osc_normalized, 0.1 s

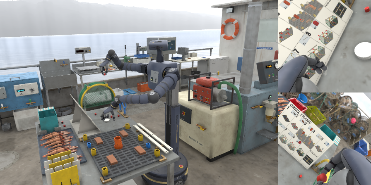R 501 -319 426, 0 0 -100, 100 9 0, 5, tips 15 33 124, 15 61 125, 7 45 64, -10 41 58, -22 41 52. L 624 9 82, -1 0 -100, -79 62 1, 78, tips 15 0 125, 24 -93 125, 7 -93 126, -10 -40 66, -21 -39 60. Base. Camera 1231 1576 829, -49 -82 -29, -85 52 -3

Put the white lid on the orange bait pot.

[0.000, 0.000, 0.000, 0.000, 0.000, 0.000, 1.00, 0.000, 0.000, 0.000, 0.000, 0.000, 0.000, 0.000, 0.000, 0.000, 0.000, 0.000, 0.000, 0.000, 0.000, 0.000, -0.034, -0.140, -0.020, 0.006, 0.004, -0.034, -0.64, 0.000, 0.000, 0.000, 0.000, 0.000, 0.000, 0.000, 0.000, 0.000, 0.000, 0.000, 0.000, 0.000, 0.000, 0.000, 0.000, 0.000, 0.000]
